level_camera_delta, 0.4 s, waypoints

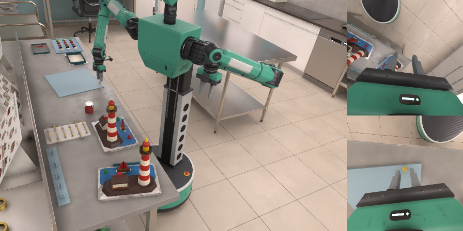R -452 1034 1922, 1 100 -1, 67 -1 -74, 26. L 220 674 1198, -1 100 1, 78 2 -63, 40. Base. Camera 1085, 6 56 82, 100 -10 0

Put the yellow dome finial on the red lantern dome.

R500526499501500501500 L499500500500500499500 B500500500
